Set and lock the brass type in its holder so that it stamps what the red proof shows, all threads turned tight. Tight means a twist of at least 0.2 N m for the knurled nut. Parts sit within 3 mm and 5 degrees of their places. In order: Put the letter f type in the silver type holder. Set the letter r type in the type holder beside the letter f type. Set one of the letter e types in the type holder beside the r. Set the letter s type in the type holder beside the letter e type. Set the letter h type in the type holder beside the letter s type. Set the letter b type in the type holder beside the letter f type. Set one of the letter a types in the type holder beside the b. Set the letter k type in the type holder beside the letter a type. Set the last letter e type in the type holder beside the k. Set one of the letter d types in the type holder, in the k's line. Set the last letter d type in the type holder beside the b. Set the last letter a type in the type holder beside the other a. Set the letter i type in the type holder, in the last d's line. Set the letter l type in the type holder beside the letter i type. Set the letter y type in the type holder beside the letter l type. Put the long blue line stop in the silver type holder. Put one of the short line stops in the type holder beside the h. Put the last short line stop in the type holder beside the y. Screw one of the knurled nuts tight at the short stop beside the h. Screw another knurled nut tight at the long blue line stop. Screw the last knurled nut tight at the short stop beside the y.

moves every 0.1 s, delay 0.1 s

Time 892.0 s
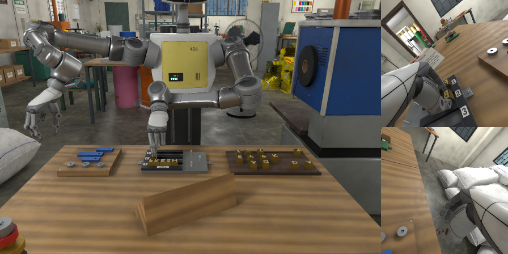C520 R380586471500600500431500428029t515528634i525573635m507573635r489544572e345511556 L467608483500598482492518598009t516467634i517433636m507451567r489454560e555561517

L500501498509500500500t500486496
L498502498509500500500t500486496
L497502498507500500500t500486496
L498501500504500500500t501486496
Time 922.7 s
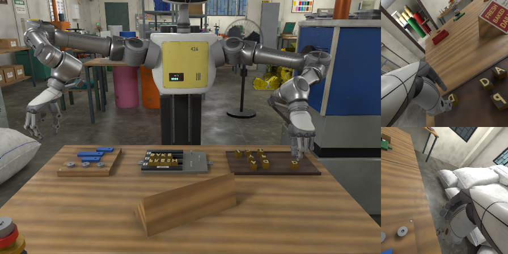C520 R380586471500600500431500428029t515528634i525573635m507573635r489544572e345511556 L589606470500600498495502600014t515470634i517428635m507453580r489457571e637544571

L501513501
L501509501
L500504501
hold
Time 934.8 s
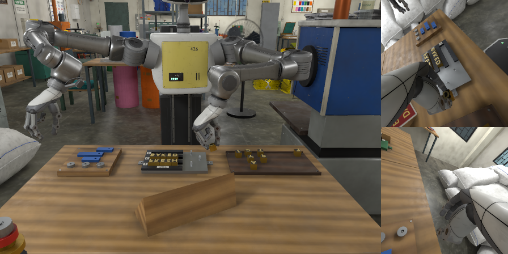C520 R380586471500600500431500428029t515528634i525573635m507573635r489544572e345511556 L508600484531595496593469481009t516467634i516432635m507452568r489453560e594536523

L444501516504555511500t501486496
L445502514509554514500t501486496
L445503513514553514500t501486496
L447503511517551512500t501486496
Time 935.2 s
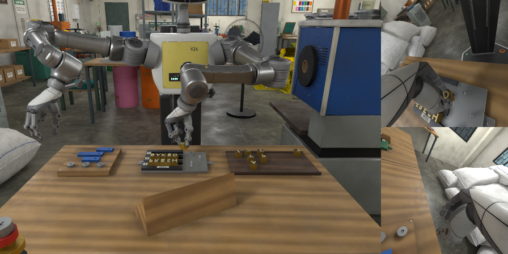C520 R380586471500600500431500428029t515528634i525573635m507573635r489544572e345511556 L487601488509599494562489422009t516467634i516432635m507452568r489453560e568543515

L450503509519548510500t501486496
L461503508516537506500t501486496e407496503
L474502507511525503500t501486496e425486507
L489500503505513501500t501486496e453488506
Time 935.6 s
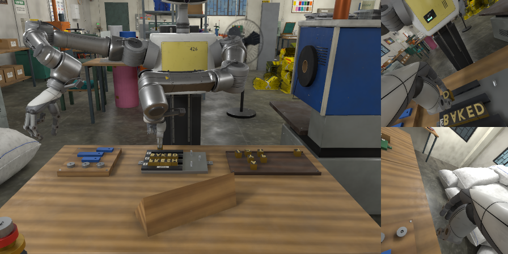C520 R380586471500600500431500428029t515528634i525573635m507573635r489544572e345511556 L468602492500599517508517402009t516467634i516432635m507452568r489453560e532543514

L498499502t500486496
Lt500486496
Lt500486496
Lt500486496
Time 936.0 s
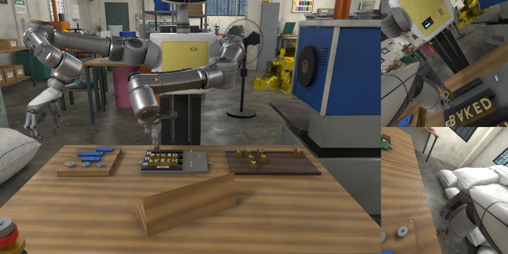C520 R380586471500600500431500428029t515528634i525573635m507573635r489544572e345511556 L468602492501599517507517402009t516467634i516432635m507452568r489453560e528542515

L499505501500500498500t500486496e486499504
L498512500501500497500t500486496e475499507
L498512500t500486496e477501507
L499507500t500486496
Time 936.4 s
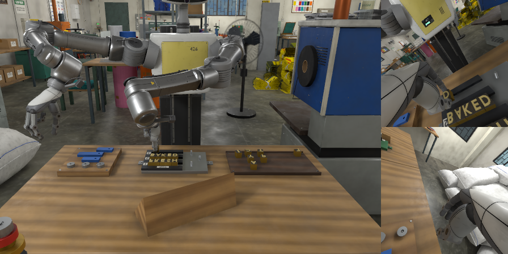C520 R380586471500600500431500428029t515528634i525573635m507573635r489544572e345511556 L467607492503598518507518402009t516467634i516432635m507452568r489453560e522542517

L501503500t500486496
L501501500t500486496
L501501501496499500500t500487496
L500502503493499500500t500487496
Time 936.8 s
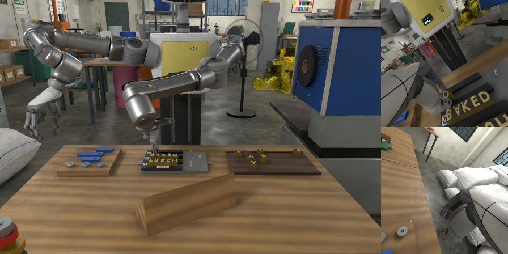C520 R380586471500600500431500428029t515528634i525573635m507573635r489544572e345511556 L467608492503599515508514401008t516466634i516431636m507452568r489453560e522542517

L500503504491500500500t500488496
L499504504490500500500t500489497
L498504504493500500500t500489497
L498501502t500489497i503516495
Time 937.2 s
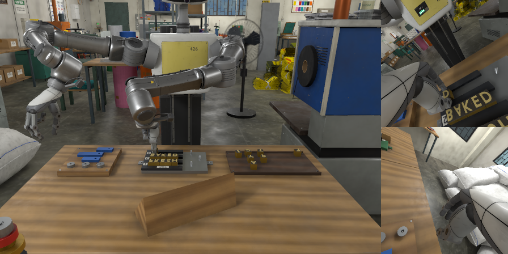C520 R380586471500600500431500428029t515528634i525573635m507573635r489544572e345511556 L466609492504600504508504400008t516466634i516431636m507452568r489453560e529541515

L499499501t500488497i503516495
Lt500488497
Lt500488496
Lt500488496
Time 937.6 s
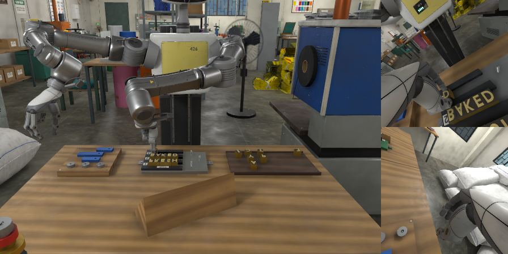C520 R380586471500600500431500428029t515528634i525573635m507573635r489544572e345511556 L465610492504600504508504400009t516466634i517431636m507452568r489453560e529541515

Lt500489497i502513496
Lt500496499i501506498
Lt500501500i499500500
Li500499500
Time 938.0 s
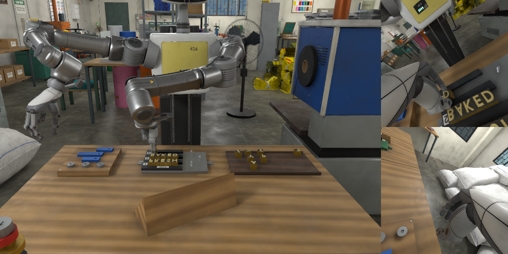C520 R380586471500600500431500428029t515528634i525573635m507573635r489544572e345511556 L465610492504600504508504400010t516467634i517430636m507452568r489453560e529541515

Lt500501500
L501497501t500501500i501500500
L501493501t500502500i500499500e498495501
L503486501t500503500e500490499
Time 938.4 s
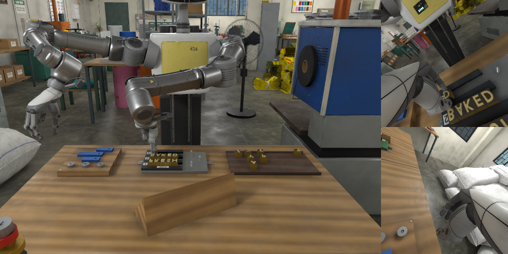C520 R380586471500600500431500428029t515528634i525573635m507573635r489544572e345511556 L465608492504600504508504400012t515468634i517428636m507452568r489453560e529540515

L505481501t500502500i500499499e502489498
L511484499m500501502r500501502e507491498
L520490496i499500500m500501506r500503506
L541494491500501501500m500502508r500503507
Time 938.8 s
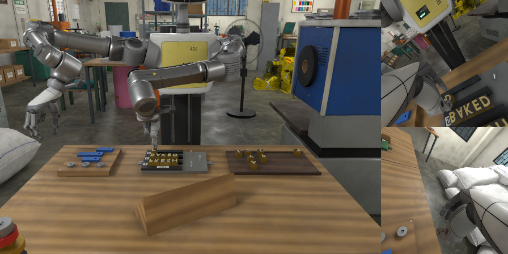C520 R380586471500600500431500428029t515528634i525573635m507573635r489544572e345511556 L472602491504600504508503400014t515470634i517427635m507453572r489455564e534535513

L562495486500502501500m500501508r500502507e550496495
L574495482500502501500m500500502r500501505e554495497
L575496482500502501500m499500502r500500503e552496501
L575498482500503500500m499500502e549499505
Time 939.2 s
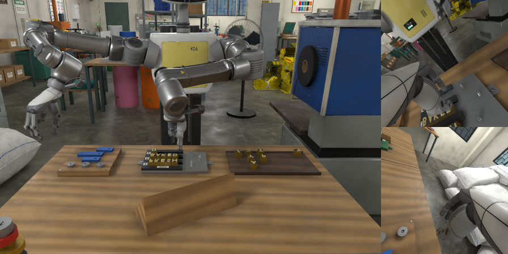C520 R380586471500600500431500428029t515528634i525573635m507573635r489544572e345511556 L498601484502600503505503400013t515470634i516428636m507454577r489457570e558533512

L575500482500503500500r500500501e543498506
L575502482500502500500m500499502e536491506
L575503482500502500500e532489507
L574504482499502500500e529497508
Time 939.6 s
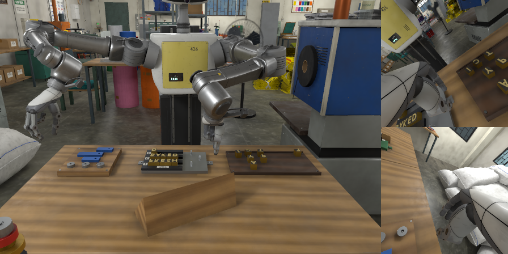C520 R380586471500600500431500428029t515528634i525573635m507573635r489544572e345511557 L529602476500600503502503400013t515470634i516428636m507453579r489457571e576530516

Re501502496 L571506483499502500500e520497506
L556506487500502500500m500500501e509495503
L537503491
L517501497
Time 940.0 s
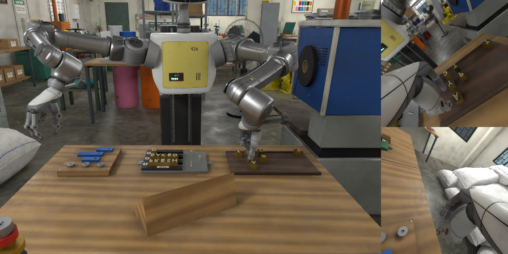C520 R380586471500600500431500428029t515528634i525573635m507573635r489544572e345511557 L553604471499600503499503400013t515470634i516428636m507453580r489457571e583528518

L506500500
hold
L501499501
hold
L499504501
L497510502500501500500
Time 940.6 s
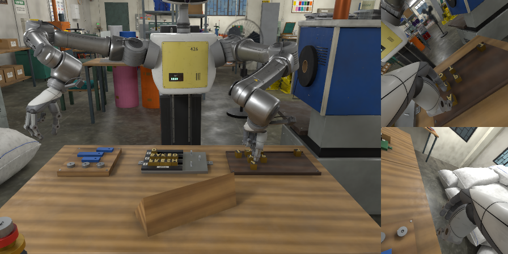C520 R380586471500600500431500428029t515528634i525573635m507573635r489544572e345511557 L554604470500600502499502400013t515470634i516428636m507453580r489457571e583529518

L498513502
L499513502
L501510502
L501505501
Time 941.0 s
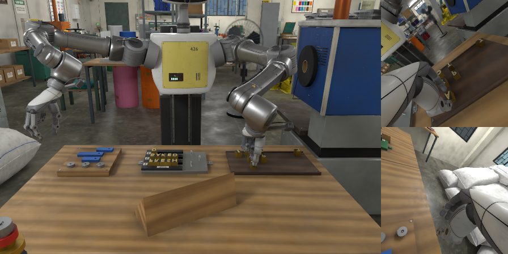C520 R380586471500600500431500428029t515528634i525573635m507573635r489544572e345511557 L553610470500600503498503400013t515470634i516428636m507453580r489457571e582533518

L501501501
hold
hold
Lt500499501i500504500
Lt500496501i500506500
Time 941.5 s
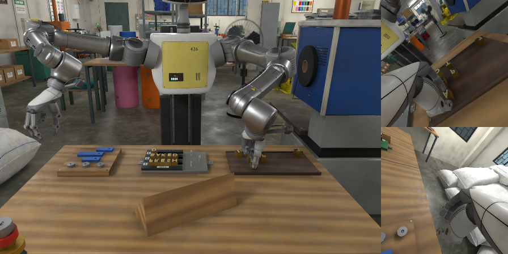C520 R380586471500600500431500428029t515528634i525573635m507573635r489544572e345511557 L553611470500600502498502400013t515470634i516428636m507453580r489457571e582533518

Lt501496500i501506500
Li500502500
Lt501494498i501507498m500500499r500500499
Lt501488497i501512496m500500497r500500497
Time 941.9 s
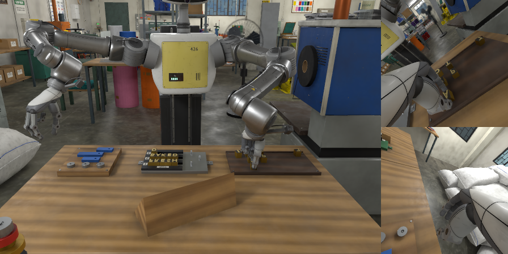C520 R380586471500600500431500428029t515528634i525573635m507573635r489544572e345511557 L553611470500600502498502400010t515468634i517432636m507453580r489457571e582533518

L500495502t501484496i502516495m500500496
L500489502t501484495i502514495r500500497
L499480502t501484495i502514495m500500497r500500497
Re501501497 L496474502t501484495m500500497r500500497e498484499
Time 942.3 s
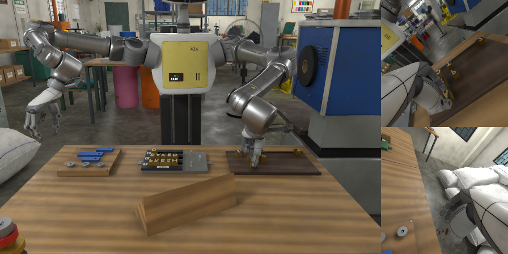C520 R380586471500600500431500428029t515528634i525573635m507573635r489544572e345511557 L553608470500600502498502400008t516467634i516433635m507453576r489457568e583531518

L490480504t501485496m500500497r500500497
L480490507501500500500t501485496m500500497r500499497
L461495512502499500500t501485496m500500497r500499497
L443494517503498500500t501485496m500500497r500499497e471500491
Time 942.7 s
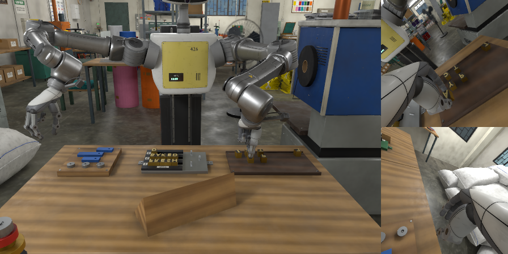C520 R380586471500600500431500428029t515528634i525573635m507573635r489544572e345511557 L543601473500600504499504400008t516467634i516433635m507453572r489456563e580527517

L434493519504498500500t501485496m500500497r500499498e463500491
L433494520504498500500t501485496m500499497e459502490
L433497520503498500500t501485496r500498499e457505491
L433499520503498500500t501485496m500499499e454508493
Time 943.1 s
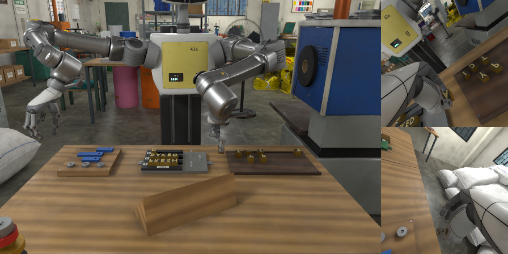C520 R380586471500600500431500428029t515528634i525573635m507573635r489544572e345511557 L515599480501600508502508400009t516467634i516433635m507452568r489454561e565527513

L433501520504498501500t501485496e450509495
L434503520504498501500t501485496e449511499
L435505519503498501500t501485496e446512502
L440505518502498501500t501484496e446514504
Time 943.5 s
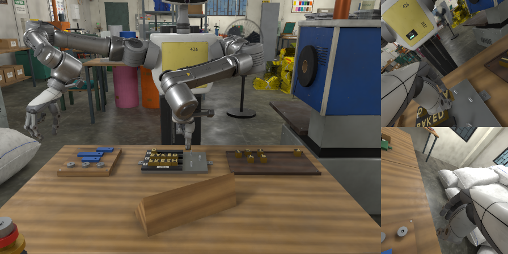C520 R380586471500600500431500428029t515528634i525573635m507573635r489544572e345511556 L490600487501599514504514401009t516467634i516433635m507452568r489453560e543530512

L455504514502498501500t501484496e458511506
L473502509t501485496
L489501505t501485496
Lt501485495
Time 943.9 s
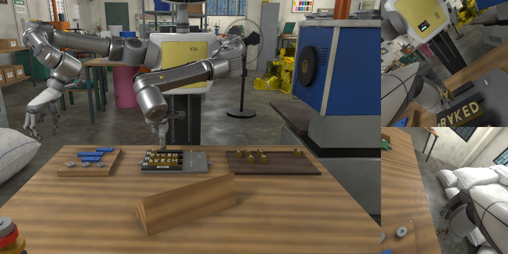C520 R380586471500600500431500428029t515528634i525573635m507573635r489544572e345511556 L473602492500599516506516401009t516467635i516433635m507452568r489453560e532533514

L501499501t501485495
Lt501485496
L500500502t501485496
L500506502500500499500t501485496
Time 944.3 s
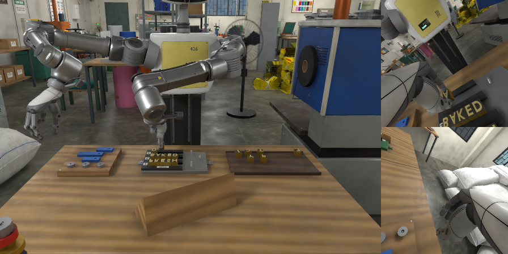C520 R380586471500600500431500428029t515528634i525573635m507573635r489544572e345511556 L472603492500599516506516401009t516467634i516433635m507452568r489453560e532533514

L499513503t501485496
L499512502500500499500t501485496
L500507501t501484496
L501503500t501484496
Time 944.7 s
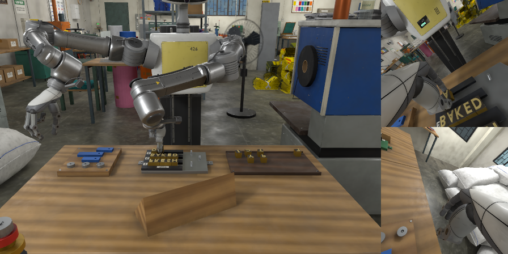C520 R380586471500600500431500428029t515528634i525573635m507573635r489544572e345511556 L472607492501599516506516402009t516467634i516433635m507452568r489453560e529537514

L501501500499500500500t501485496
L500500501495500500500t501485495
L500501503492500500500t501486496
L499502505490500500500t501486496e511490497
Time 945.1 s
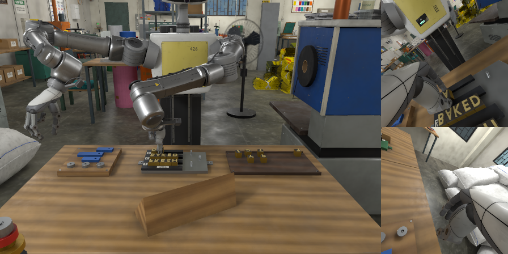C520 R380586471500600500431500428029t515528634i525573635m507573635r489544572e345511556 L471609492502599511506511401008t516466634i516431635m507452568r489453560e531536514

L499502505491500500500t501486496e508488498
L498501504494500500500t501486496
L498500502t501486496i503516496
Lt501486496
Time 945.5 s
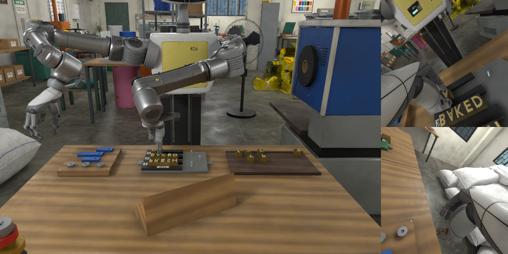C520 R380586471500600500431500428029t515528634i525573635m507573635r489544572e345511556 L470610493502600502506501400009t516466634i516432636m507452568r489453560e534532513

Lt501486496
Lt501486496i502516495
Lt501486496
Lt500490497i501512496
